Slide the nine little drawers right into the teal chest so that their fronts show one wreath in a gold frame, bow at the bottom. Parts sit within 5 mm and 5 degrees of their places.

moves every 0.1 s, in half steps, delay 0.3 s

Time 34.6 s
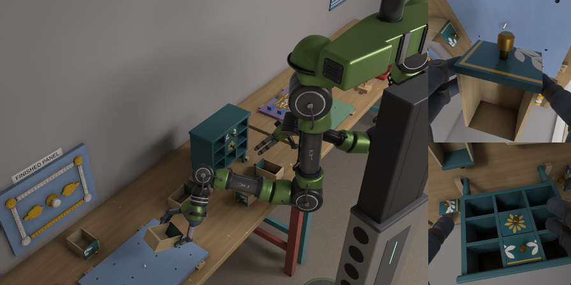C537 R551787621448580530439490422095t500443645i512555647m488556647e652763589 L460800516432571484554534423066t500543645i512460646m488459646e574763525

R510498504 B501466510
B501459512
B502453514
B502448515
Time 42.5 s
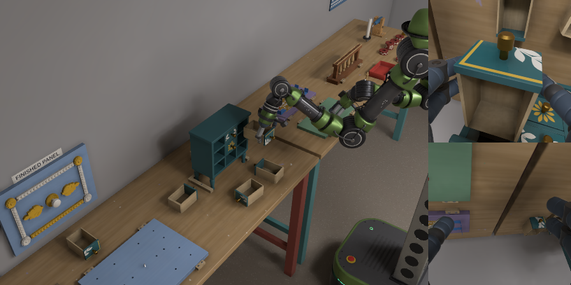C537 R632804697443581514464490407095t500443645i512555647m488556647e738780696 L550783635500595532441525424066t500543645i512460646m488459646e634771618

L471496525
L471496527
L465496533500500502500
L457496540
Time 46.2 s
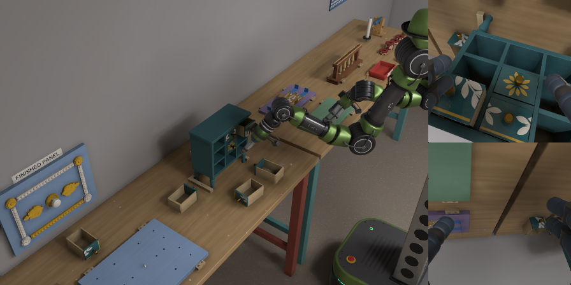C537 R632804697443581514464490407095t500443645i512555647m488556647e737780696 L535790629473581551438526426096t500557645i512444647m488444647e640774612

hold
L496496506
hold
hold
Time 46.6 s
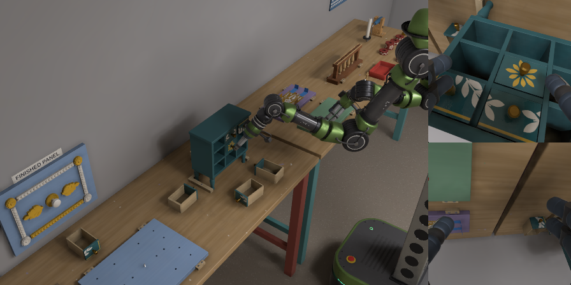C537 R632804697443581514464490407095t500443645i512555647m488556647e737780696 L528789635473582551438526426096t500557645i512444647m488444647e634771613

L523496485t500504500i500496500m500497500
L545496474t500512500i500488500m500487500
L570502489496498502500t500513500i500488500m500486500
L585510521494498502500i500490500
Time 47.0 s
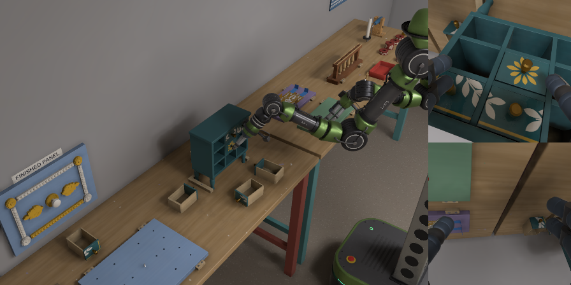C537 R632804697443581514464490407095t500443645i512555647m488556647e738780696 L527789635473581551438526426096t500557645i512444647m488444647e634771614

L588520561492498504500t500504500m500497500
L587526585492498506500
L582532599490498506500
L580536603490498508500
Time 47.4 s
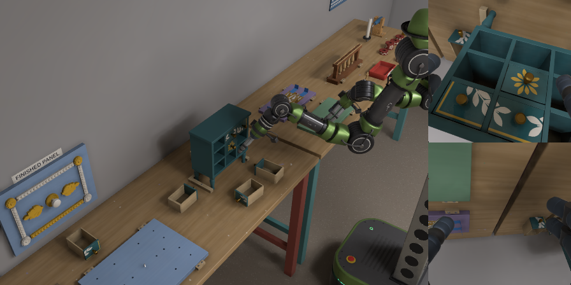C537 R632804697443581514464490407095t500443645i512555647m488556647e738780696 L537790634471582550439524425122t500570645i512432647m488430647e642774613

L576540605492498508500
L570544606492498510500
L556550608493498514500
L534556611493498518500
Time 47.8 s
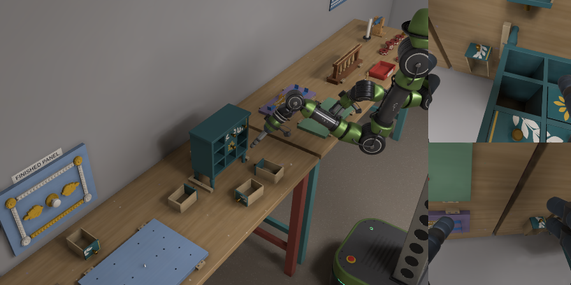C537 R632804697443581514464490407095t500443645i512555647m488556647e737780696 L550795650468584544439517423124t500571645i512430647m488430647e656778616

L496560604493498520500
L459560596493498522500
L427558581493498524500
L410552569493498524500
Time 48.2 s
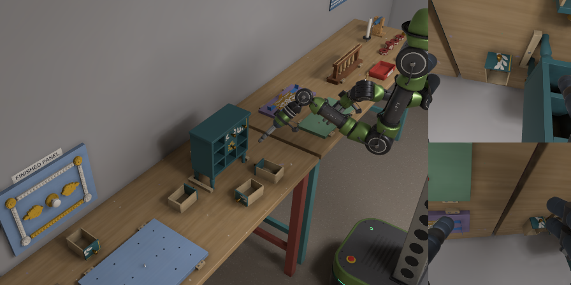C537 R632804697443581514464490407095t500443645i512555647m488556647e737780696 L560804669460583539440508421124t500571645i512430647m488430647e663779617

L410544555493498522500
L420534545493500520500
L437524532495500516500
L455514522496500512500
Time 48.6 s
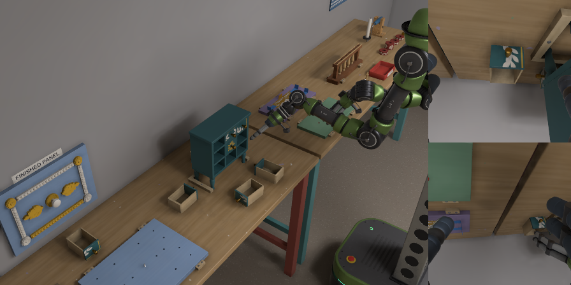C537 R632804697443581514464490407095t500443645i512555647m488556647e737780696 L549814684449579534440496420124t500571645i512430647m488430647e656777625

L476506511
hold
L500500498
hold
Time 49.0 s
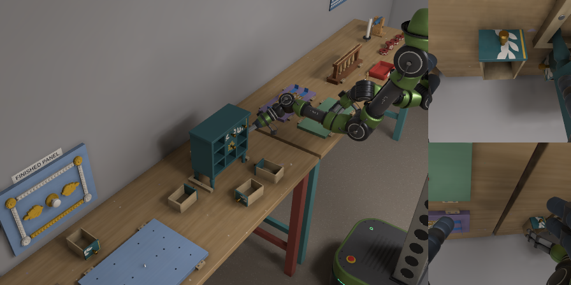C537 R632804697443581514464490407095t500443645i512555647m488556647e737780696 L537819690442575532441488420124t500571645i512430647m488430647e647773633

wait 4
L502498498
hold
hold
Lt500491500i500508500m500508500
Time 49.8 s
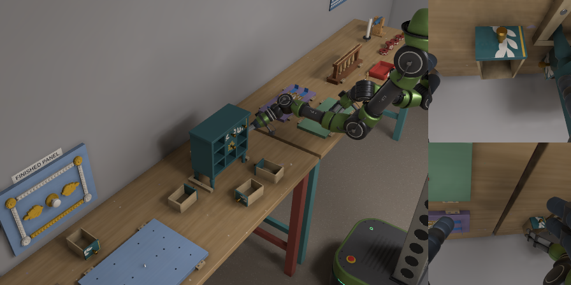C537 R632804697443581514464490407095t500443645i512555647m488556647e737780696 L535820690440574531442486420124t500571645i512430647m488430647e646773633

Lt500488500i500512500m500512500
Lt500488500i500511500m500511500
Lt500489500i500511500m500511500
Lt500497500i500501500m500501500
Lt500489501i500508501m500508501
Lt500497500i500504500m500504500
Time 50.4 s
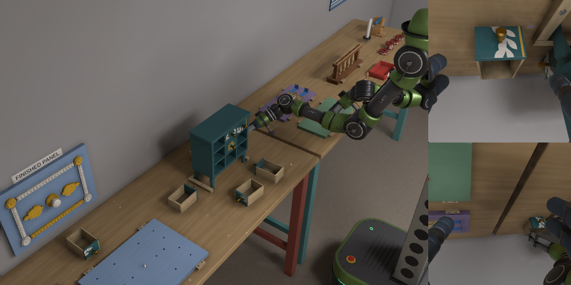C537 R632804697443581514464490407095t500443645i512555647m488556647e737780696 L535820690440574531442486420102t500560646i512441647m488441647e646773633

Li500503499m500503499
Lt500499499i500500499m500499499
Lt500489500i500506500m500506500
L496502500t500501500i500501500m500501500
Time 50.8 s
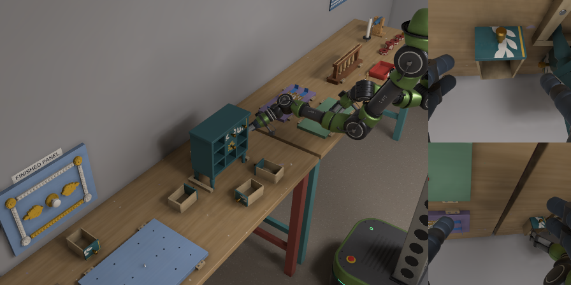C537 R632804697443581514464490407095t500443645i512555647m488556647e737780696 L535820690440574531442486420088t500552646i512447647m488447647e646773633

L486510505
L478518509i500498500
L476526513
L473538515
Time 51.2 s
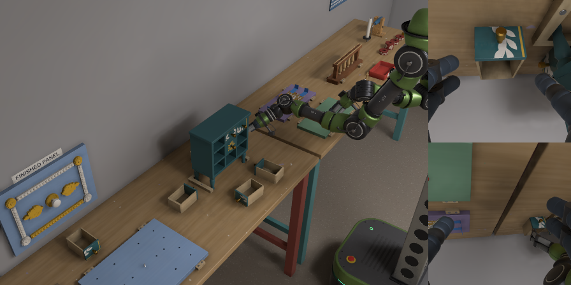C537 R632804697443581514464490407095t500443645i512555647m488556647e737780696 L535820690440574531442486420078t500546646i512451647m488451647e646773633

L463552519
L463552521
L471540517
L484522511
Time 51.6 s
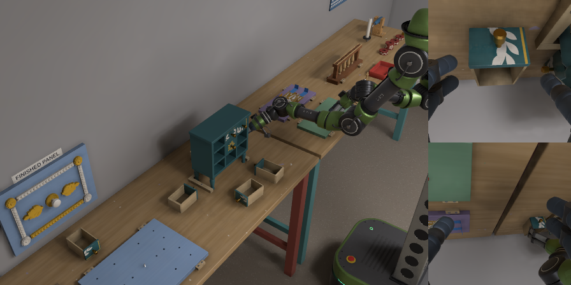C537 R632804697443581514464490407095t500443645i512555647m488556647e737780696 L530826693440574531442486420085t500552646i512450647m488449647e641770637

L494508504
hold
hold
hold
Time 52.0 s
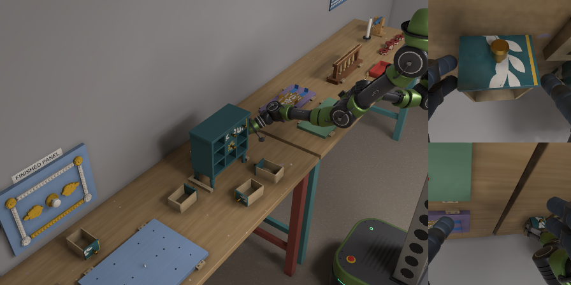C537 R632804697443581514464490407095t500443645i512555647m488556647e737780696 L524833695440574531442486420085t500552646i512449647m488449647e633764642

hold
L502500500t500496500i500504500m500504500
L502502500t500488500i500511500m500512500
Li500512500
Lt500489500i500512500m500512500
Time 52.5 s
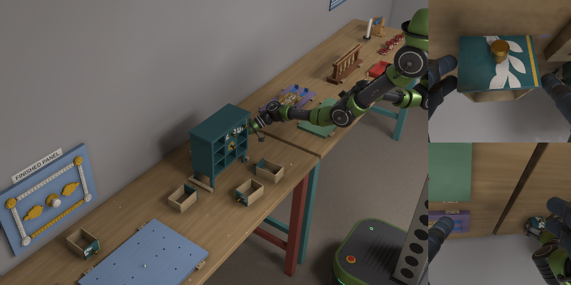C537 R632804697443581514464490407095t500443645i512555647m488556647e738780696 L524833695440574531442486420085t500552646i512449647m488449647e632764643

Lt500496500i500503500m500502500
L502494498t500486498i500509499m500508499
L502476498t500477496i500516498m500515498
L502454498t500475495i500519497m500517497
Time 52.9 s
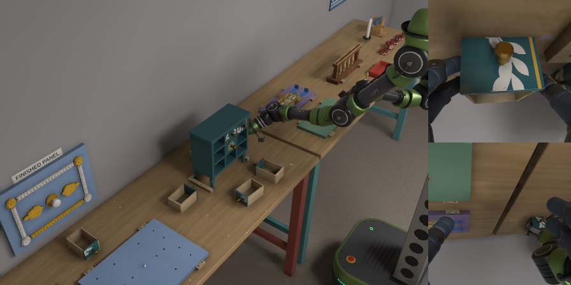C537 R632804697443581514464490407095t500443645i512555647m488556647e738780696 L524834696440574531442486420068t500543646i512458647m488459647e632763643

L504428500t500474494i500522496m500521496
L512414496i500523496
L541418480500502500500t500475495
L571432465500504498500
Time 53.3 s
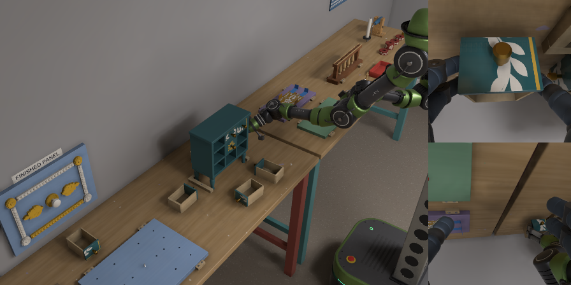C537 R632804697443581514464490407095t500443645i512555647m488556647e738780696 L524829695440574531442486420065t500541645i512457647m488459647e633765642

L598450448500506496500
L610458438500506496500
L613466428500506496500
L611468422500508494500
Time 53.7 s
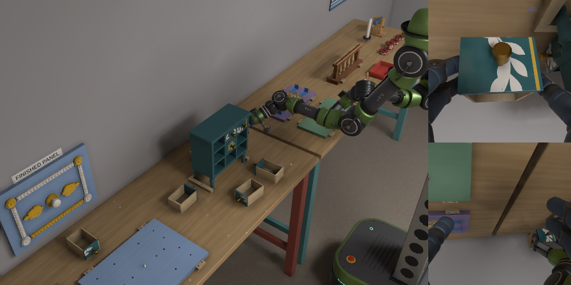C537 R632804697443581514464490407095t500443645i512555647m488556647e738780696 L531816692441574532440487421065t500541645i512458647m488459647e641770636

L605468416500508494500
L599468410500506492500
L591468403500506492500
L580468395498506490500
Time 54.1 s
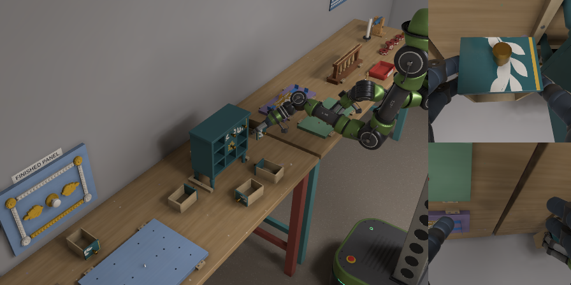C537 R632804697443581514464490407095t500443645i512555647m488556647e738780696 L551810680445576534437489423065t500541645i512458647m488459647e658778623

L562468384498504492500
L542468376498502492500
L507472374
L475478377500498500500
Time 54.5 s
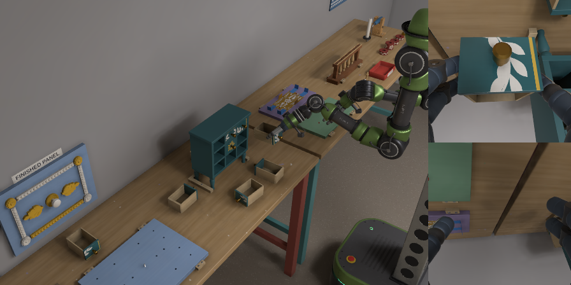C537 R632804697443581514464490407095t500443645i512555647m488556647e737780696 L565806666450579536434491426065t500541645i512458647m488459647e674780611

L446484382500498504500
L430488386500496508500
L420490389500496510500
L418492391500494512500
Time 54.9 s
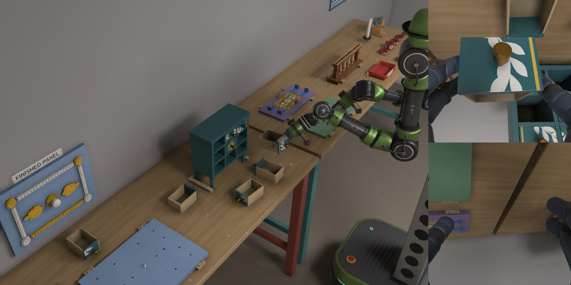C537 R632804697442581514464490407095t500443645i512555647m488556647e737780696 L568801644453581536433493426065t500541645i512458647m488459647e684779607

L416492393500496512500
L414492395502496512500
L410490399502496510500
L408490405502496510500
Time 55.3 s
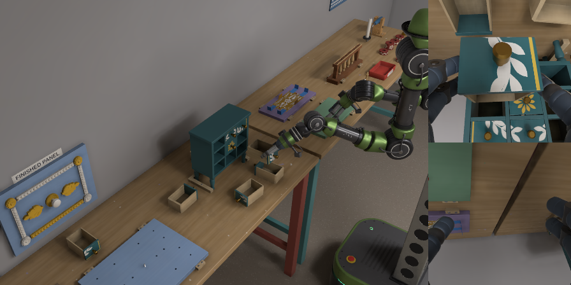C537 R632804697443581514464490407095t500443645i512555647m488556647e737780696 L553800623448578535435490425065t500541645i512458647m488459647e678780610

L413490429500498508500
L422492455500498508500
L439492484
L458494504
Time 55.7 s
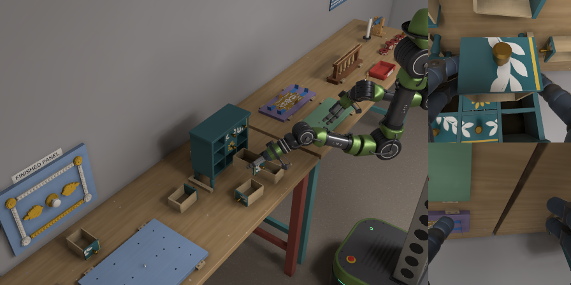C537 R632804697443581514464490407095t500443645i512555647m488556647e737780696 L537798605443574536436488424065t500541645i512458647m488459647e665780610

L478494511
hold
L500496502
hold
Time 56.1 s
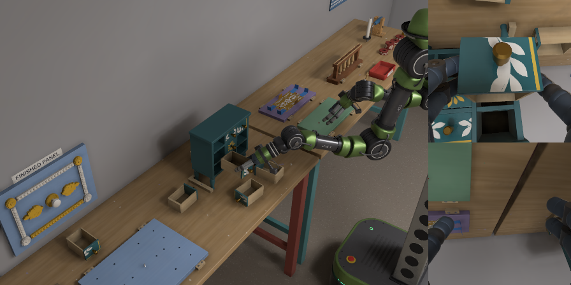C537 R632804697443581514464490407095t500443645i512555647m488556647e737780696 L526798602441572536437486423065t500541645i512458647m488459647e655778608

hold
L492496510502498498500
L483494523504498498500
L477494529504498498500
L477496527
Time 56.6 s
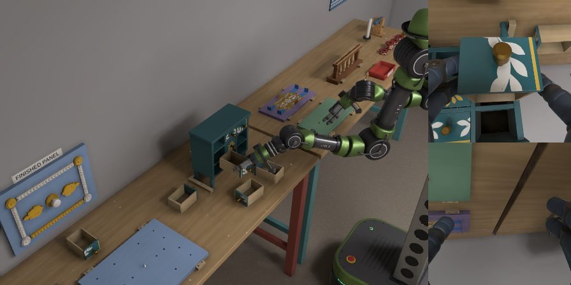C537 R632804697443581514464490407095t500443645i512555647m488556647e737780696 L526798602441572535437486423065t500541645i512458647m488459647e654778608

L477496523
L477496523
L471496527
L465496531
